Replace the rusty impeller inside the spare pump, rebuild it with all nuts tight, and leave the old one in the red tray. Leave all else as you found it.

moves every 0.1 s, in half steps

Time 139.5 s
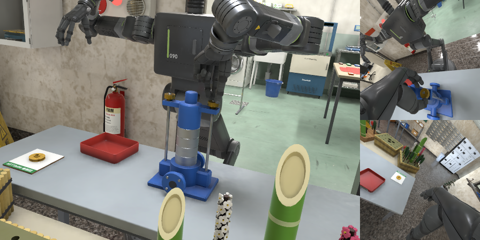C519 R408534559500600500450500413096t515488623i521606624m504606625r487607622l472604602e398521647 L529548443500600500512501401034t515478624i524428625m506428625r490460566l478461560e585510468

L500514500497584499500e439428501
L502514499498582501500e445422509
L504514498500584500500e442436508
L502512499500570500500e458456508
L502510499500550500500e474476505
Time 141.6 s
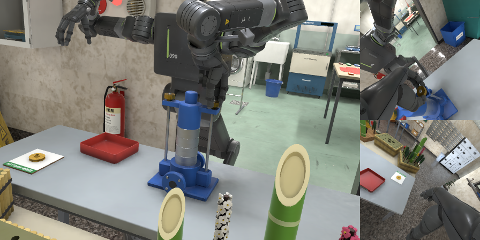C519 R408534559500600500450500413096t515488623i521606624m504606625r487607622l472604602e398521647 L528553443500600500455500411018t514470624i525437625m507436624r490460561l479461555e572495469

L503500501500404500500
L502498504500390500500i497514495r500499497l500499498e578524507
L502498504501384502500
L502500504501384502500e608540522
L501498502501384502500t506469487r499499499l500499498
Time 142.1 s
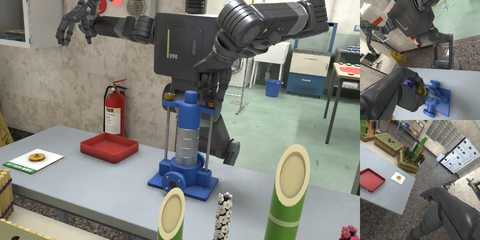C519 R408534559500600500450500413096t515488623i521606624m504606625r487607622l472604602e398522647 L528552443501600500536500407018t514470624i525437625m507437625r491459557l479460553e590500472

L501498502498382501500
L501498502498382501500
L499500503498386501500r500498499e590508554
L498500501501390502500
L498500501500394500500
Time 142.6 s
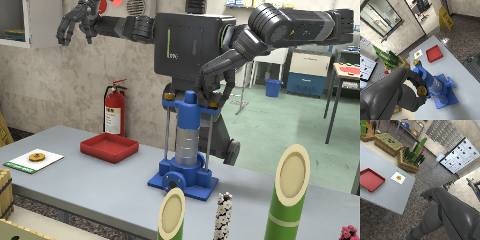C519 R409534559500600500450500413096t515488623i521606624m504606625r487607622l472604602e398522647 L529552443500600500599500486018t515470624i525437625m507436625r490457556l478459551e613503483

L498500501500402500500e542500536
L498498501500408500500
L498500501500412500500e518502516
L497500499499412498500e507514501
L497500499499410498500e493516488
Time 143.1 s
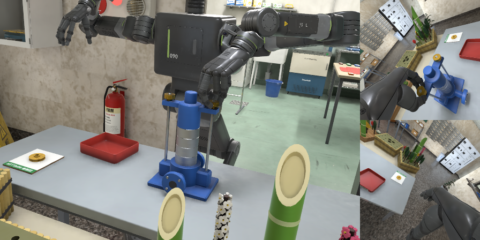C519 R409534559500600500450500413096t515488623i521606624m504606625r487607622l472604602e398521647 L528552443500600501580500560018t515470624i525437625m507436625r490457556l478459551e619505489

L497500499499402498500e478512475
L497500499499394498500
L498500496499388498500
L498500496499386498500
L498500496499384498500t506470487i496515494m499513494e400448452
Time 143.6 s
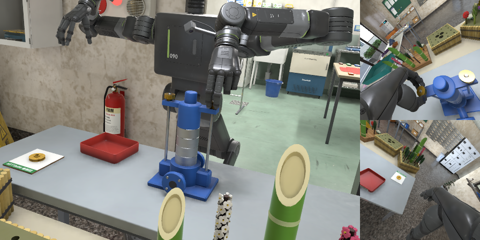C519 R409534559500600500450500413096t515488623i521606624m504606625r487607622l472604602e398522647 L528552443499600501504499600018t515470624i525437625m507437625r490457556l478459551e608502480

L498500496499384498500e392444458
L500498496501382497500
L501498497501384497500e394462473
L501500497501384497500e396460483
L501498497500384496500e405456494
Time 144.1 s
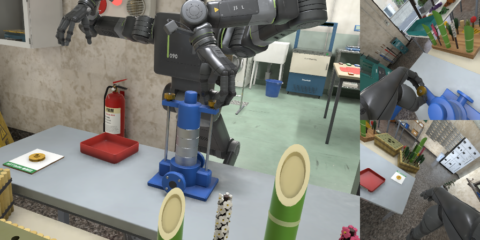C519 R408534559500600500450500413096t515488623i521606624m504606625r487607622l472604602e398521647 L528552443499600500420499560018t517470624i523436625m506437624r490457556l478459551e584491473

L503498497501384497500e414462499
L503498497501388497500e429478498
L503498497500422500500
Lt503470488m500512495
L504498498500492500500
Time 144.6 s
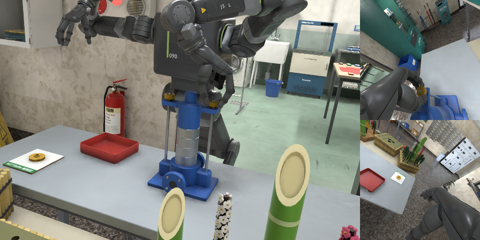C519 R408534559500600500450500413096t515488623i521606624m504606625r487607622l472604602e398521647 L528552443499600500400499491018t517470624i523436625m506437624r490457556l478459551e571487472

hold
hold
L503498497502504499500t501483494i499509497m500507497
L503498497502508499500t500498500i500501500m500501500
L503496497500516500500t500501500i500499500m500499500
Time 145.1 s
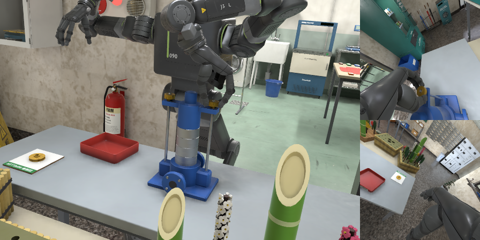C519 R408534559500600500450500413096t515488623i521606624m504606625r487607622l472604602e398521647 L528552443500600500400500491019t517470624i523436625m506437624r490457556l478459551e571487472

L504496498500530500500t500501500i500498500m500498500
L501496497500564500500t500501500i500498500m500498500
L501496497500596500500t500501500i500497500m500498500e546484515
L502496499500616500500t500503500m500497500
L503494501500620500500i500499500
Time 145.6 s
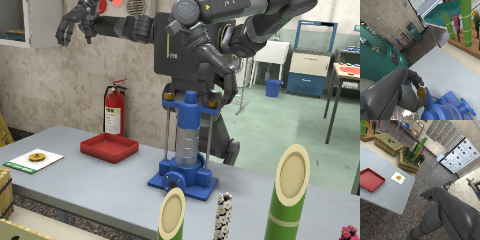C519 R408534559500600500450500413096t515488623i521606624m504606625r487607622l472604602e398521647 L528552442500600500413500548026t517474624i523432625m506433625r490457556l478459551e579484475

L503496501500620500500t500502499m500499500e596512525
L503498501500620500500t500502500r500501502l500501501e609540524
L503500501500620500500t499501500i500499500m500499500r500502504l500501503
L502498499500618500500r500501503l501502507
L501498497500616500500t499499500r500501506
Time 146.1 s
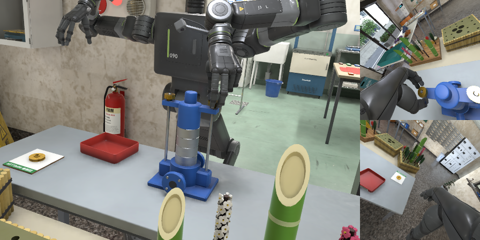C519 R408534559500600500450500413096t515488623i521606624m504606625r487607622l472604602e398521647 L528551443500600501495499600030t516477624i523431625m506431625r490459559l478460554e605494481

L499498498500616500500t499499500i500499500r500501505l500500503
L500500500500610500500r500500504l500500502
L500498500501600502500r500500502l500500502e543536527
L499498498501596502500r500500502
L498498496501594502500
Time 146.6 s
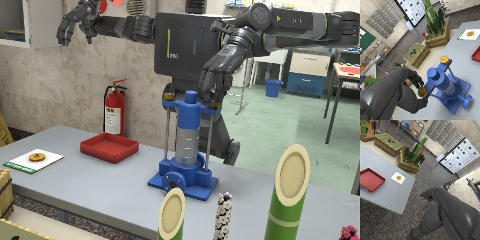C519 R409534559500600500450500413096t515488623i521606624m504606625r487607622l472604602e398522647 L528551443501600500576499565030t515476624i523430625m506431625r490459564l478461559e619505488

L501500497501594502500e495526489
L501500497500598500500r500500501e483530477
L500502500500606500500
L497500499500612500500
L497500499500618500500
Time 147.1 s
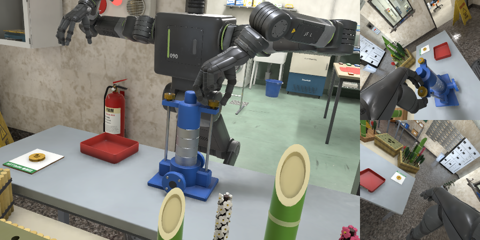C519 R409534559500600500450500413096t515488623i521606624m504606625r487607622l472604602e398521647 L529551443501600500599499487030t515476624i523430625m506431625r490459566l478461559e613510482

L498500501501620502500
L498500501501620502500
L499502503500622500500m501497501e397488456
L499502503499622498500
L500500500499616498500e402482471
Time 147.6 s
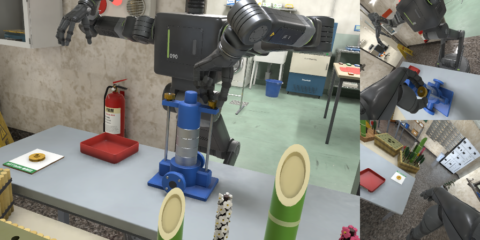C519 R409534559500600500450500413096t515488623i521606624m504606625r487607622l472604602e398522647 L528551443499600500550501414030t515476624i523430625m506431625r490459566l478461559e591509470

L500500500499602498500e419482481
L500500500497594499500e430450494
L503502501497598499500e429426503
L503500501499604498500e434418514
L503502501499578498500e455446511
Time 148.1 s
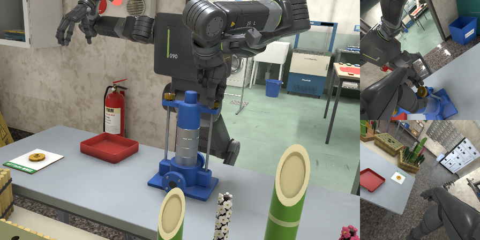C519 R408534559500600500450500413096t515488623i521606624m504606625r487607622l472604602e398522647 L528552443499600500466500406031t515476624i523430625m507430625r490459566l478461559e573496469

L502500499500538500500
hold
hold
hold
hold
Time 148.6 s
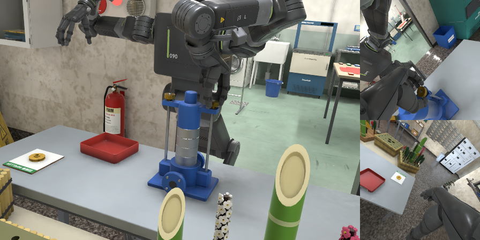C519 R408534559500600500450500413096t515488623i521606624m504606625r487607622l472604602e398521647 L528552443500600500443500418031t515476624i523430625m507430625r490459566l478461559e570494469

Lt500499500i500501500m499502500
Lt500496500i500504500m499505500
L502498499500498500500
L502498499500492500500t499496500i500504500m500505500
L502500499500476500500t500501500i500504500m500505500
L501500502500456500500t500501500i500504500e513502501
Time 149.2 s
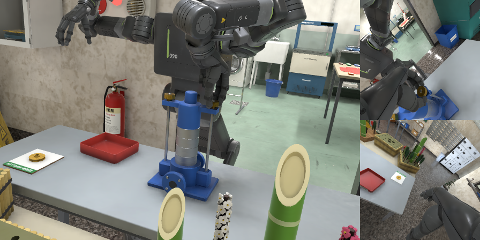C519 R408534559500600500450500413096t515488623i521606624m504606625r487607622l472604602e398521647 L528552443500600500449500414023t515473624i524435625m506436626r490459566l478461559e571494469

L501500502500426500500t500499500i500499500m500501500
L502498499500400500500t501489498i500502499m500503498r500500499l500500499
L502498499500384500500t502481495i499505498m500506497r500500497l501500497
L502498499500382500500t502479493i499509497m500509495e596530514
L503498501500382500500t503480493i498510497m500509496r500500497e608538522
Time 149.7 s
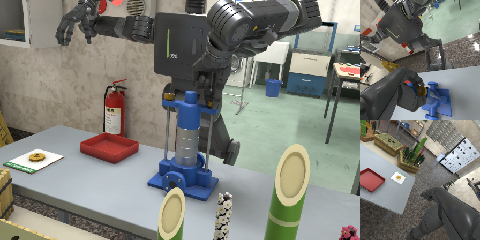C519 R408534559500600500450500413096t515488623i521606624m504606625r487607622l472604602e398521647 L528552443501600500527500404019t514471624i524435625m506437625r490459564l479461557e584498471

L503498501499382503500t503480494i498511497m500510496r500500497l501500498
L501496502498382501500l500500498
L501496502498382501500t504481494r500500497l500500498
L501498502500382500500r500500497l500500498e592510555
L500498500500384500500
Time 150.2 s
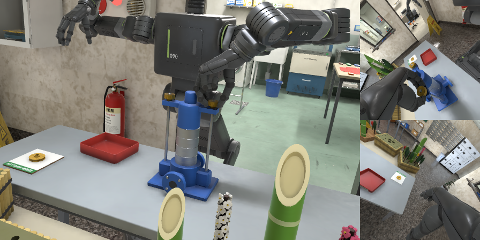C519 R409534559500600500450500413096t515488623i521606624m504606625r487607622l472604602e398521647 L528552443501600500595499470019t513470624i524436625m507437625r490460560l479461554e609503481

L498498501500394500500t505481494r500499497l500499498e560500548
L498498501498402501500
L499498503498408501500
L498498501500410500500e517506514
L498498501500412500500t505480494m499510496r499499499l500499499e504514500
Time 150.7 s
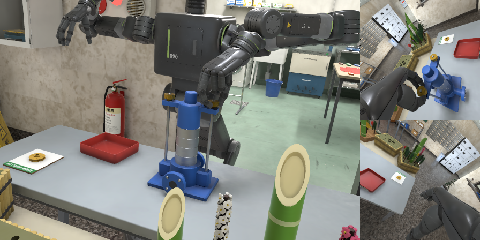C519 R409534559500600500450500413096t515488623i521606624m504606625r487607622l472604602e398522647 L528552443500600500587500550019t514470624i524436625m507437625r491459557l479460552e619504489

L498498501499408498500e492516486
L500498500499402498500e473510473
L497498499499394498500
L497498499499388498500
L497498499499384498500e413450451
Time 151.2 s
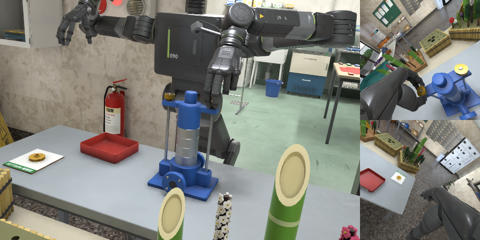C519 R409534559500600500450500413096t515488623i521606624m504606625r487607622l472604602e398521647 L529552443499600500521500598018t515470624i524436625m506438625r490458556l478459551e612503483

L499498498499382498500e396446452
L499498498501380497500e387444458
L499498498501378497500
L499498498501380497500e388456475
L499498498500382496500e393454486
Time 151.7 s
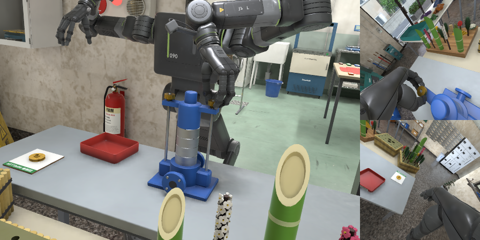C519 R408534559500600500450500413096t515488623i521606624m504606625r487607622l472604602e398521647 L528552443498600500429499570018t515470624i524436625m506438625r490458556l478459551e588492474

L501498497501380497500e403460493
L501498497501378497500e413470497
L501498497501396497500
L501496497501438497500e462492499
hold
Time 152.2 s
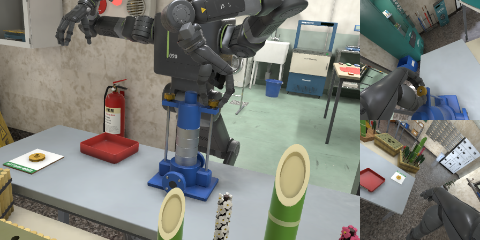C519 R408534559500600500450500413096t515488623i521606624m504606625r487607622l472604602e398521647 L528552443500600499400500495018t515470624i524436625m506438625r490458556l478459551e571486473

hold
L502498499
Lt504483494i498509497m500507497r500499499
Lt502493498i499504499m500503499
L501496497502504499500t500501500i500499500m500499500r500501500
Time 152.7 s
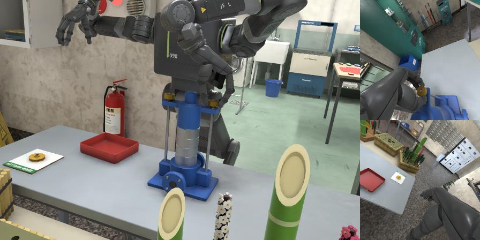C519 R408534559500600500450500413096t515488623i521606624m504606625r487607622l472604602e398521647 L528552443500600500400500491019t515471624i524436625m505437625r490457556l478459551e570486473

L501496497500514500500t500501500m500499500r500501500
L502496499500526500500t500501500i500498500m500498500
L502496499500556500500t500502500i500498500m500498500
L502496499500590500500t500504500i500496500m500496500
L502496499500612500500t500504500i500497500e567488518
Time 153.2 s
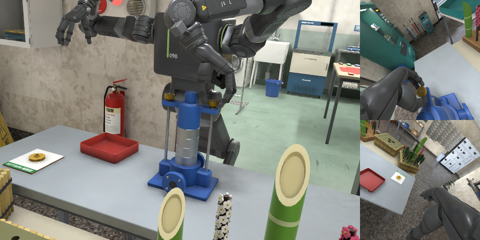C519 R408534559500600500450500413096t515488623i521606624m504606625r487607622l472604602e398521647 L528552443500600500404500527026t515474624i524433625m505434625r490458556l478459551e575485474

L503496501500620500500t500502500
L503496501500620500500r500501502l500500503
L500498500500620500500m501499500r500501506l500501503
L502498499500620500500r500501505l501502506
L502498499500620500500
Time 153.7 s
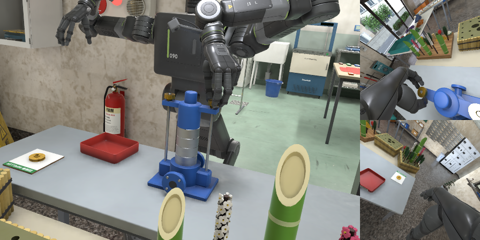C519 R408534559500600500450500413096t515488623i521606624m504606625r487607622l472604602e398521647 L528551443500600500472500596030t515476624i524431625m506431626r490460561l478460555e598489479

L502498499500618500500r500499504l500500503
L502498499500616500500l500500502
L501500497500610500500l500500502
L501500497501604502500r500500502
L499500498503598501500
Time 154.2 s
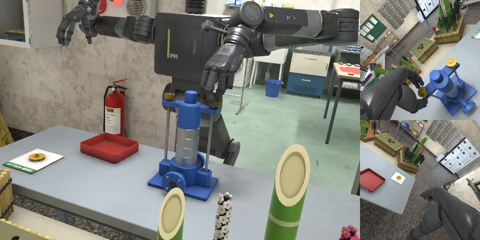C519 R409534559500600500450500413096t515488623i521606624m504606625r487607622l472604602e398521647 L528551443501600500562500579031t515476624i524431625m506431626r490459565l478461559e618504488

L499500498501596502500r500501501
L498498496500596500500
L499500498500600500500e478522475
L499500498500606500500
L500502500501610502500
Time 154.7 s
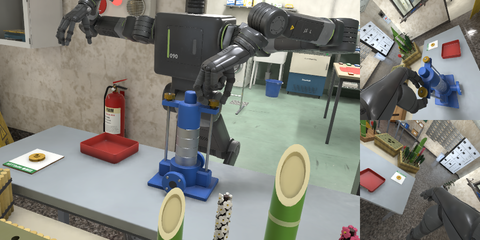C519 R409534559500600500450500413096t515488623i521606624m504606625r487607622l472604602e398521647 L528551443501600500600499507031t515476624i524431625m506431626r490460566l478461559e616509484

L499498498501616502500
L498500501500620500500
L498500501500622500500
L498502501500622500500e398490453
L498502501500622500500m500498500
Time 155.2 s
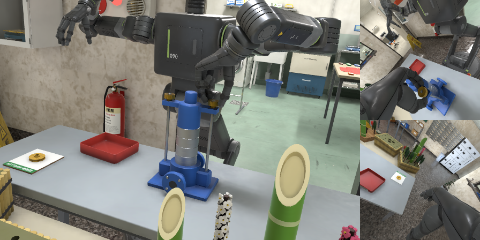C519 R409534559500600500450500413096t515488623i521606624m504606625r487607622l472604602e398521647 L528551443499600500561501421030t515476624i524431625m506431625r490460566l478461559e596509472

L500500500499616498500e401482469
L501500502499604498500
L502500499497594497500e429456492
L503504501497598499500e429426503
L502500499499606498500e430410516
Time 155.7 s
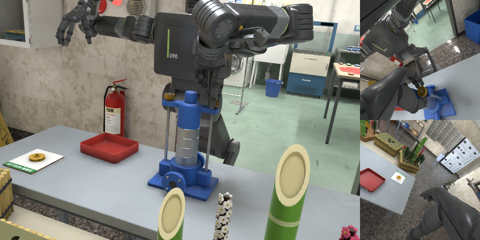C519 R408534559500600500450500413096t515488623i521606624m504606625r487607622l472604602e398521647 L528552443499600500477500403031t515476624i524431625m506430625r490460566l478461559e576501468

L503500501499582498500e453442512
L502500499500542500500
L504500498500510500500
L504500498
L502500499500500500500
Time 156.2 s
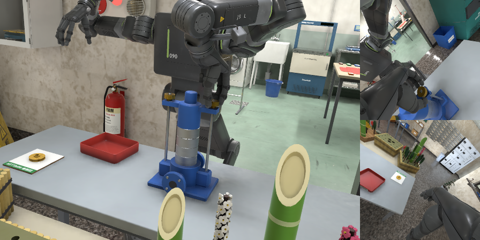C519 R408534559500600500450500413096t515488623i521606624m504606625r487607622l472604602e398521647 L528552443500600500443500418031t515476624i524431625m506430625r490460566l478461559e570493470

Lt500496500i500504500m500504500
Lt500495500i500505500m500505500
L502498499500498500500t500495500i500505500
L502498499500496500500t500496500i500505500m500505500
L503500501500490500500t500499500i500501500m500501500
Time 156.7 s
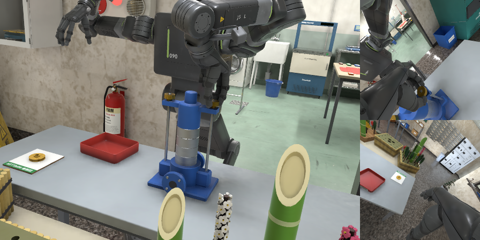C519 R408534559500600500450500413096t515488623i521606624m504606625r487607622l472604602e398521647 L528552443500600500444500417022t515472625i524435626m506435625r490460566l478461559e570494469

L503500501500474500500t501491498i499505499m500504499r500500499l501500499
L502500499500450500500t502483495i498508497m500506497r500500497l501500497e516502502
L502500499500420500500t503478493i498510497m500509496
L502498499500396500500t504480494m500507497r500500497
L503498501501384502500t504485496i499509498r500500497l500500498e586530508
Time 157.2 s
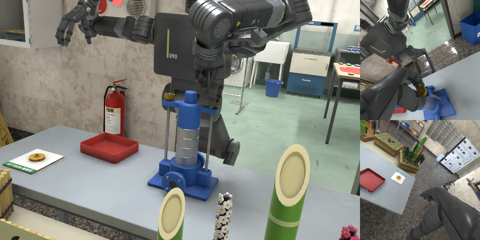C519 R408534559500600500450500413096t515488623i521606624m504606625r487607622l472604602e398522647 L528552443501600500491500400019t513470624i524436625m507437625r490460563l479461556e576495470

L503498501501382502500t504483495i499510497m499507497l500500498e602540514
L503498501498380501500t504480494i499511497m499508497r500500497l500499498
L501498502500380500500t504479493m499509497r500500497l500499498
L501498502498380501500t505479493i498511496l500499498
L501498502499382503500r500499498l500499498
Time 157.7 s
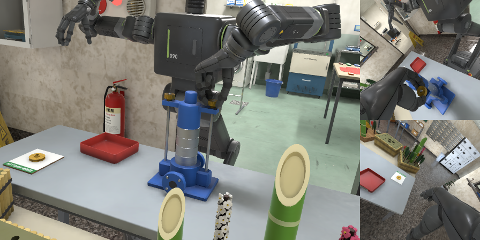C519 R408534559500600500450500413096t515488623i521606624m504606625r487607622l472604602e398522647 L528552443501600500572500431018t513470624i525437625m506438625r490460559l479460554e601502476

L501498502498384501500r500499498l500499498e591508556
L501498502500388500500
L499498503498396501500
L498498501498402501500r499499499e542500536
L498498501498408501500
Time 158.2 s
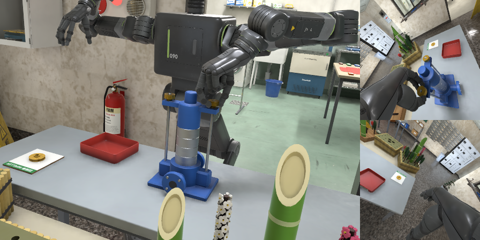C519 R409534559500600500450500413096t515488623i521606624m504606625r487607622l472604602e398521647 L528552443500600500597500525018t514470624i524436625m506438625r490459557l478459551e618503487

L498498501500410500500e514506511
L498498501498412501500t506479493r500498499e504514500
L498498501497408499500e489516485
L498498501499402498500e470504472
L497498499499396498500
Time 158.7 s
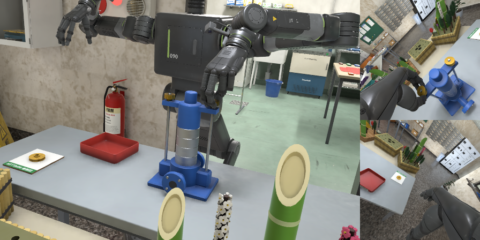C519 R409534559500600500450500413096t515488623i521606624m504606625r487607622l472604602e398521647 L529552443500600501552499586018t515470624i524436625m506438625r490457556l478458551e617505487

L497498499499388498500
L497498499498384496500
L497498499498380496500e392440454
L497498499498380496500
L498498496499380498500e389460466
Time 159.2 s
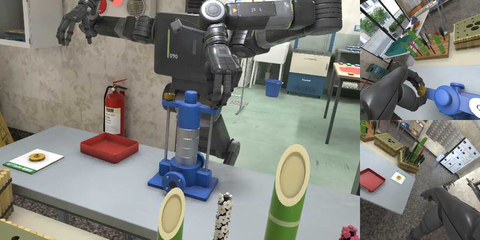C519 R409534559500600500450500413096t515488623i521606624m504606625r487607622l472604602e398522647 L529552443499600501458499591018t515470624i524436625m506438625r490457556l478458551e596495476

L498498496499382498500e394460477
L499498498499382498500e398456488
L501498497498382496500e408462495
L501498497501380497500e418474497
L501498497501404497500e440486498
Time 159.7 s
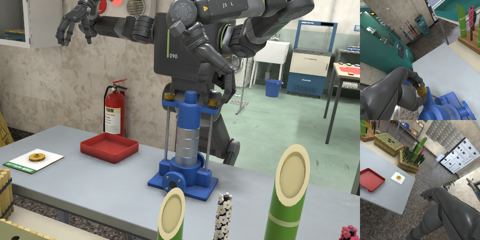C519 R408534559500600500450500413096t515488623i521606624m504606625r487607622l472604602e398521647 L528552443500600500401500514018t515470624i524436625m506438625r490457556l478458551e574486473

L501498497500446500500
hold
L503498497t504479493i497513496m500507497
hold
Lt503484495i498509497m500505498
L503498497501504497500t501495499i500503499m500502499
